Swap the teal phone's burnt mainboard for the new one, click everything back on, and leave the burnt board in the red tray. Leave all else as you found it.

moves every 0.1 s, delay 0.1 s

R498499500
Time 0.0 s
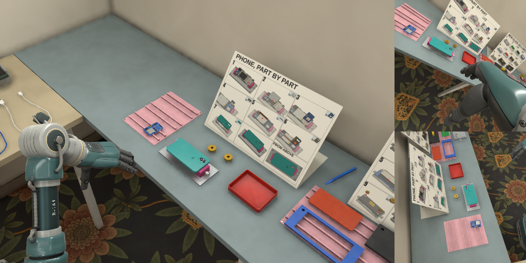C545 R447676396501600500583500556096t515488623i521606624m504606625r487607622l472604602e425681320

B504499504
B513498514
B526496528
B538494541
B547492550
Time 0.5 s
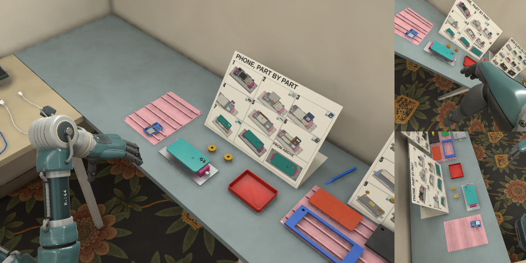C545 R451675405501600500580499560096t515488623i521606624m504606625r487607622l472604602e432682326

B550492554
B549493553
R497499501 B543494547
B534495537
B522496525
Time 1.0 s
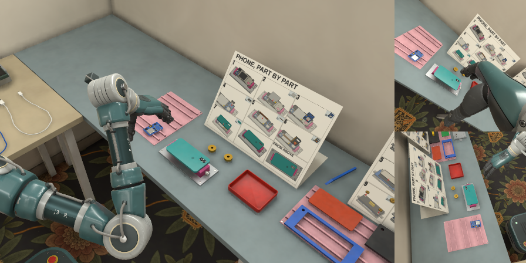C545 R468676442500600500568500574096t515488623i521606624m504606625r487607622l472604602e463682360

B510498511
hold
hold
hold
hold
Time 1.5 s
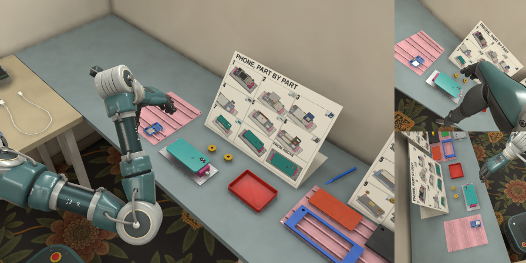C545 R469676447501600500565499576096t515488623i521606624m504606625r487607622l472604602e469681369

hold
hold
hold
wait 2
Ri501500500r500492501l500499501
Ri502500500m501500500r500462496l502480507
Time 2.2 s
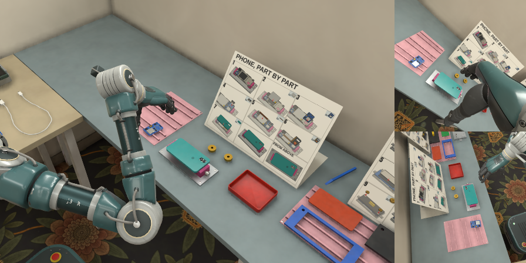C545 R470676448500600500565500576096t515488623i521606624m504606625r487607622l472604602e469682369

Rm502500500r502438471l505448498
Ri502500500m502500500r503449450l507439471
Rr503477453l505462452
Rl502489465
Rr500500492l500501484
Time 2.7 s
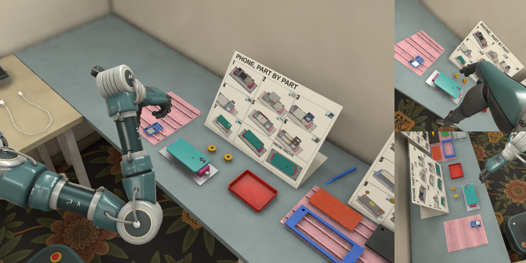C545 R470676448500600500565500576096t515488623i524605624m506606625r490540575l479538576e469682369

hold
R501501502t500505501i500492501m500495500r500500499l500500497
R506504504e499494491
R513509507500501500500t500505501i500494500m500495500e498494488
R519514509t500505500m500495500e498500491
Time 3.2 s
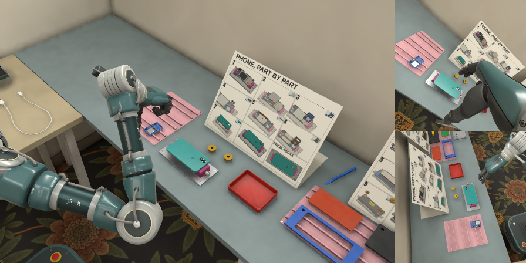C545 R471677449500600500565500576093t515492624i524598625m506602625r490540566l478539560e469681368

R525522512500502500500t500502500m500499500
R530530515t500506501i500497501m500498500r500500499
R531537516500502500500t500501500i500500501m500498500r499500500
R529543515501502499500t500501500
R525547512501503499500i500501500e493520499
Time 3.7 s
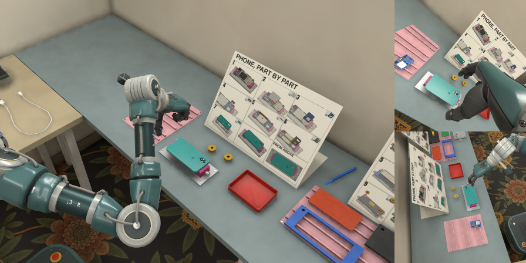C545 R485690455500600499567501574083t515498625i524595626m506598625r490540566l478539559e468684367

R521549510
R515549508501502500500r501500500
R509545505501502499500
R504538503500502499500
R501530501
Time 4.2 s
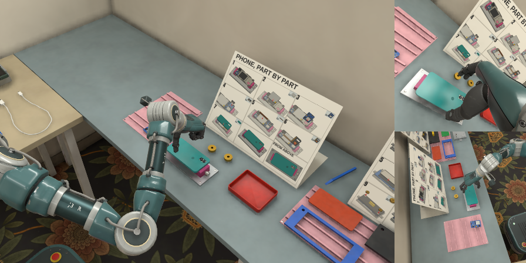C545 R496714460500600500570500571084t515498624i524596626m506597625r490540566l478539559e464694366

R499520501500501500500
R499511500
hold
R498501500
hold
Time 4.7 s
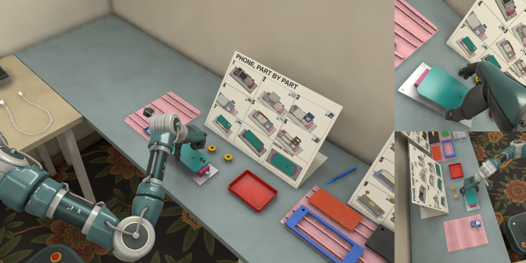C545 R497724461500600500571501570084t515498624i524596626m506597625r490540566l478539559e463697365

hold
R499499500
hold
hold
R498498500
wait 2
R498499499
hold
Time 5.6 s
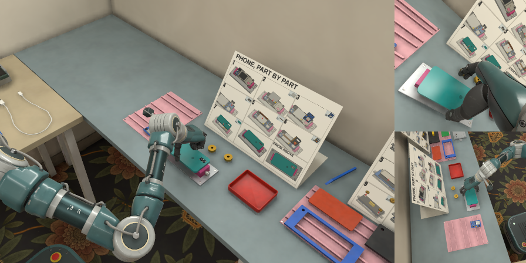C545 R496724461500600500571500570084t515498624i524596626m506597625r490540566l478539559e463697365

R498500500
R498505502
R497511502
R497512501
R498510500500501499500
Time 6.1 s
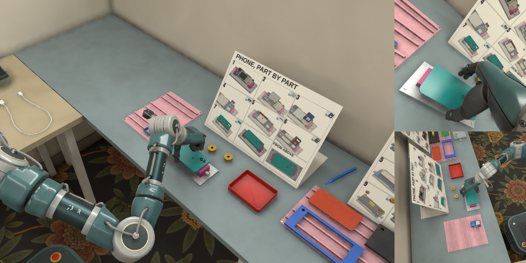C545 R496727461500600500571500570084t515498624i524596626m506597625r490540566l478539559e462698365

R499505500
hold
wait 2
Rt500505500i500497500m500494500
Rt500510500i500491500m500489500
R499500501t500504500i499500500m500498500
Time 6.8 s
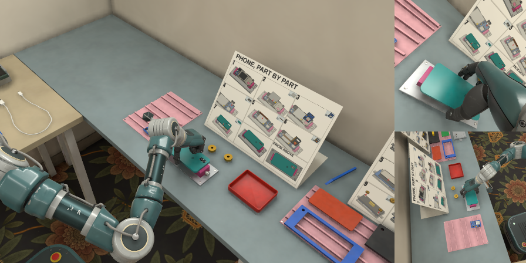C545 R496729461500600500572500570078t515501625i524594626m506593625r490540566l478539559e462699364

Rt500512500i499496500m500495500r500501498l501501498
Rt501523499i499491500m500490499r500500497
Rt502530497i500486500m500487498l501500497
R499499500t502528497i500489500r500500497l500500498
Ri499488500m500486498l500500498
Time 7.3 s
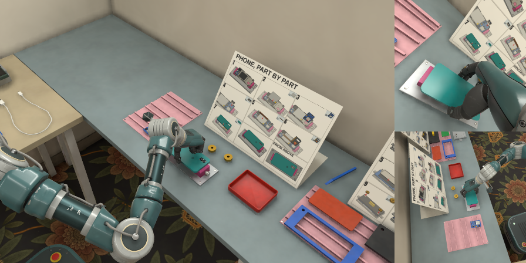C545 R496729461500600499572500570068t515506625i523589626m506589625r491540563l479539557e462699365

Rt501525498i499489500m500487499r499500497l500500498
Rt501523498i499490500m500488499r499500497l501501498
Rt501522498i500491500m500489499l500501498
R499497500t501520499i500492500m500490499r500501497l500501498
R499494500t501519499l500500498
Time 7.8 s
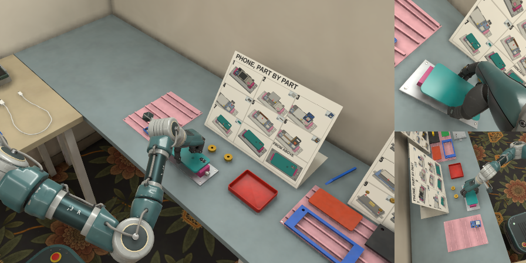C545 R496729461500600500572500570068t515506625i523589626m506589625r490540559l479540553e462699364

R499489500m500491499r500501498l500501498
R499484500i499493500r500501499
R498485500
R498492501r500501499
hold
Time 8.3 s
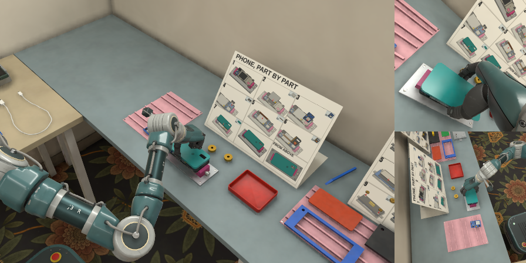C545 R496724461501600500572500569068t515506625i523590626m507589625r490542557l478542551e463697365

R499498500t500518499i500492500r500501499
hold
hold
Ri500493500m499491499
R498498503
R498494508
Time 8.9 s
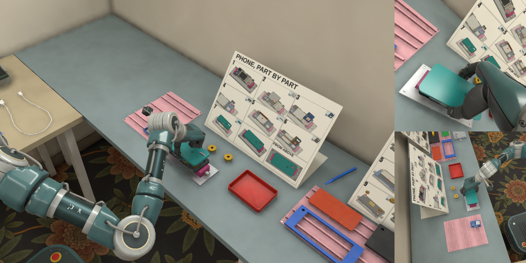C545 R496723461500600500572500570068t515506625i523589626m507589625r490543556l478542551e463697365

R497492517t501517499
R496492526501499501500
R494494536t500516499m500492499
R494495544501500501500
R493497550502500501500
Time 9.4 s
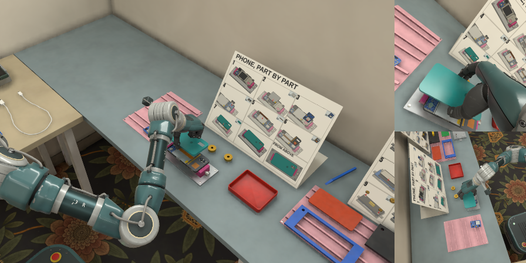C545 R495720472499600501571500570068t515506625i523589625m506589625r490543556l478542551e464700377

R493498552i500494500
R492499552502500500500
R492500552502500500500
R492502552503500500500t501515499
R493504552503500501500
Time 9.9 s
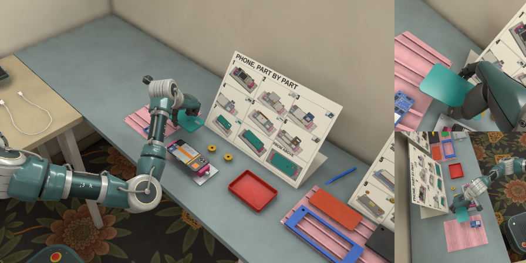C545 R492720499497600503571500570069t515506624i524590625m506589625r490543556l478542551e463702403

R493506551t501514500
R493509551502500500500t501513500m500493500
R494514546502500500500i500494501
R495519536502500500500
R496522523502500500500m499493499
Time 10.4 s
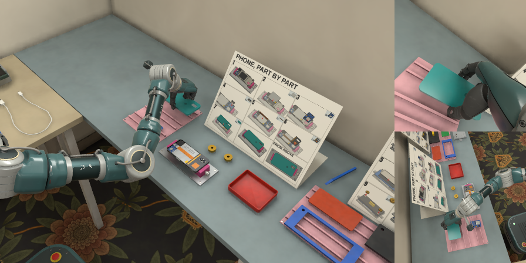C545 R489724525495600506571499571069t515506624i524590625m507589626r490543556l478542551e455699426

R498524510t500516500i500493500m499491499e494504506
R499520501t500518499i499492500
R500512498m500491499
R499505499501500500500t501518499
Ri500492500
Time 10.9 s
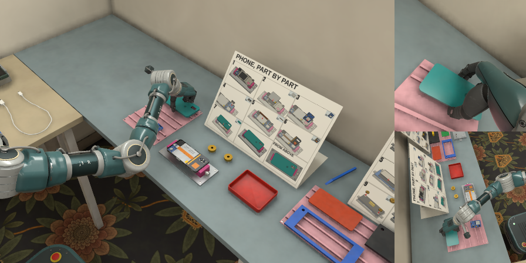C545 R488735531495600507571499571068t515506624i523589626m506589625r490543556l478542551e452701430

hold
hold
Rt500509500i500496500m500495499
Rt499500500i499500500m499500500
Rt500499500i500501500m500501500
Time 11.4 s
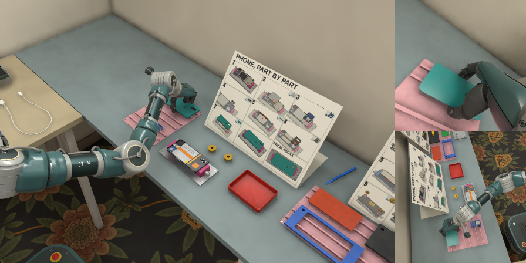C545 R488735531495600508571498571069t515506624i523590626m506589625r490543556l478542551e452701430

Rt500499500i500502500m500502500
Rt500499500i500502500m500502500
Rt500498500i500503500m500503500
Rt500494500i500505500m500505500r500500503l500500502
Ri501503500m500504500r500499504l500499503
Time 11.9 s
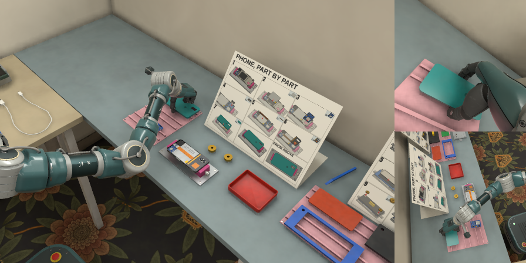C545 R488735531495600508571498571075t515503624i523593626m506593625r490543556l478542551e452701430

Rr500498507l501498506
Rl500499504
R498498500r500500503l500500503
R498495500r500500502l500500502
R499488498r500500502
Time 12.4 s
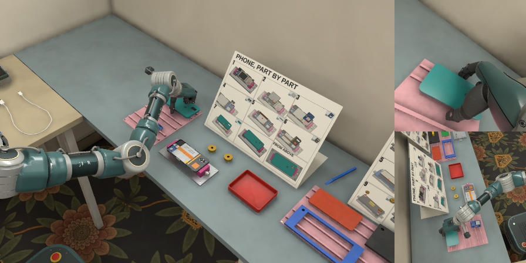C545 R488735531495600508571498571083t515497624i524596626m506596625r490541563l478540557e452701430

R500481496
R502478487499500499500r500500501l501500501
R503479474
R506483459499500499500l500499501
R509487450499500499500
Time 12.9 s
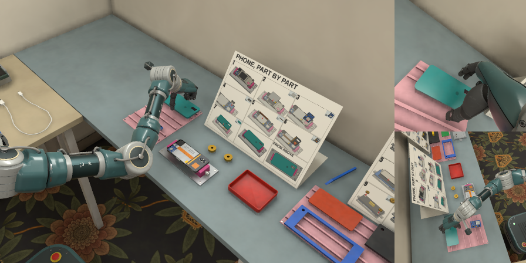C545 R489726526496600507571498571084t515497624i524596626m506596625r490541565l479540559e455700426

R510490446498500499500
R510492445498500499500
R510495445498500499500
R510496445498500499500e510497450
R510497445498501499500
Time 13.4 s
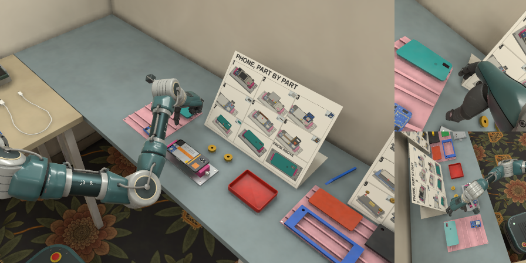C545 R495721499498600506571497570084t515497624i524596626m506596625r490541566l478539560e463703402

R510498444498501499500
R510499444
R510500445498500499500
R510501448
R508502454498500499500
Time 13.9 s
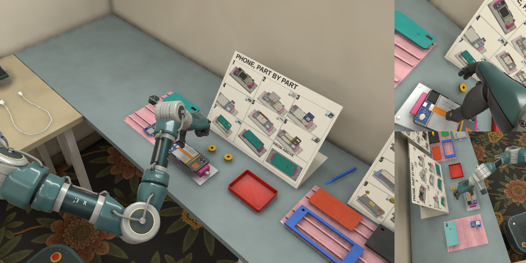C545 R501721470501600503572497570084t515497624i524596626m506596625r490541566l478539560e464699374

R506503463
R504506473499500499500
R502507484
R501506493
R499503499
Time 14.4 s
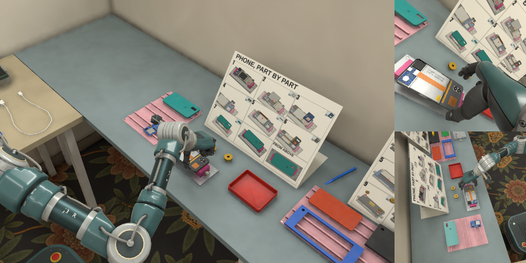C545 R504723452502600501572497570084t515497624i524596626m506596625r490541566l478539560e462693357

hold
hold
hold
R499505500t500502500m500499500
R499510500t500507501i500497500m500497500r500500499l501500499
R499512500t500502500i500499500m500499500r500500501l501500500
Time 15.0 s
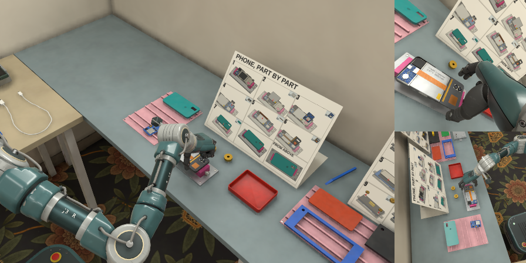C545 R504725452502600501572498570083t515498624i524596626m506596625r490541566l478539560e461693356

R499508500t500506500i500497500m500496500r500500499l500500499
R498505500t500498500i499500500m500499500r500500501l500500501
Ri499500500
Ri500501500m500501500
hold
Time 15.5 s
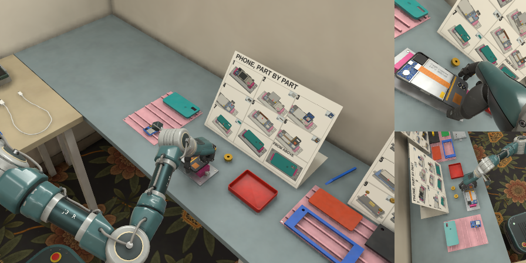C545 R504729452502600501572498570078t515500625i523594626m506593625r490540566l479539560e461694356

Rt500501500i501498500m500497500
Rt500506500i500492500m500491500
Rt500510500i500489500m500488500
R499499500t500509500i500489500m500488500
R499499500t500501500i500501500m500499500
Rt500504500i500499500m500498499r500500499l500500499
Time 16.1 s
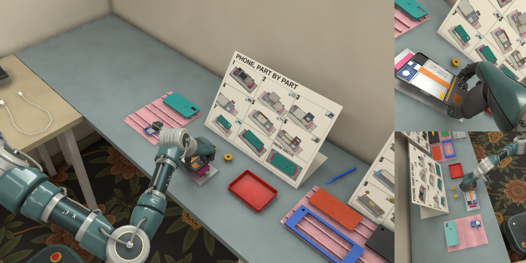C545 R505729453502600501572498570066t515505625i524586626m506586626r490541566l479539560e461694356

Rt501511500i499496500m500495499r500500497l500500497
Rt501515500i499492500m500492499l501500497
Rr500500497l501501497
Rt501515500i500491500m500490499r500500497l501501497
Rt500515499
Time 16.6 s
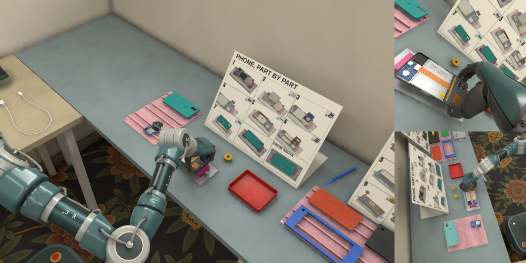C545 R504729452502600501572498570065t515506625i524587626m506587625r490541563l479539556e461694356

Rr500500497l500500498
Rl500500498
Rr499500497l500500498
hold
Rr500501498l500501498
R498496500
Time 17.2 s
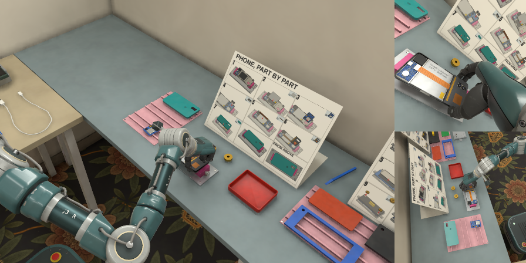C545 R505729453502600501572498570064t515507625i524586626m507586625r490540558l479540552e461694356

R498492500
R498488499t501514500r499501499l500501499
R499486499
R500489500
R500493501
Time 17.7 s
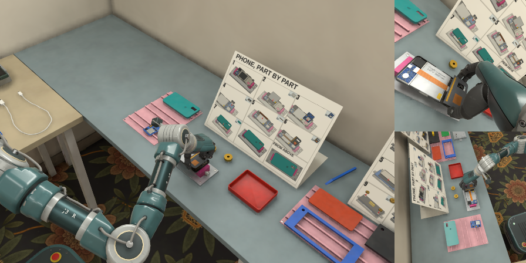C545 R504725452502600501572498570064t515506625i524585626m507586626r490542556l478542551e461693356

R499497500
hold
hold
hold
R494496505t501513500i499495500m499493499r500501499
R489493511t501511500m499494499
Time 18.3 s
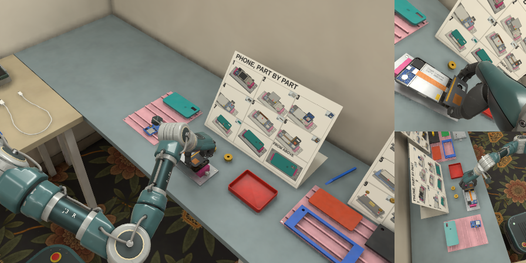C545 R504724452502600501572498570065t515506625i524585626m507585626r490542556l478542551e462693357

R481492519t501510500i499496500m500495499r500501500
R475493525t501509500
R468495532t500508500i500497500m500496499
R463496538
R460498542t500507500
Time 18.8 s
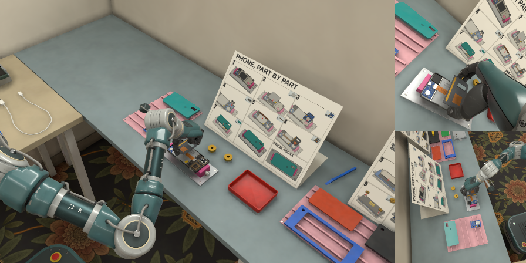C545 R493721465502600501572498570065t516505625i523586626m506586625r490543556l478542551e463698367

R460499542l500500501e500513543
R460501542t499507500m500496500
R459501541
R459503541
R460505541501500499500t500507500i500497500r500500501
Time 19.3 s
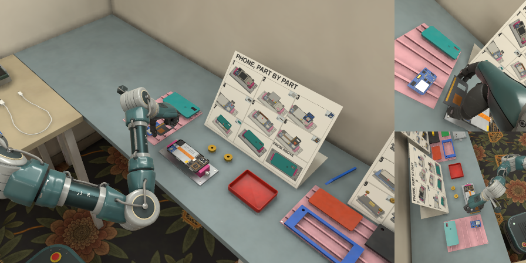C545 R473721487502600501572498569066t515505625i524586626m506586625r490543556l478542551e462705390

R460508541
R461510540
R466515534
R474520526e487508522
R485523514
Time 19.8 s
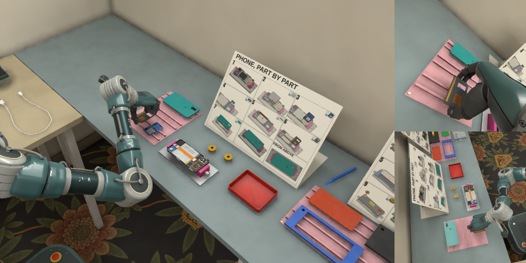C545 R455727507503600502572497569066t515505624i524586626m506586625r490543557l478542552e455711412

R494522505
R498517500
R499510499
hold
hold
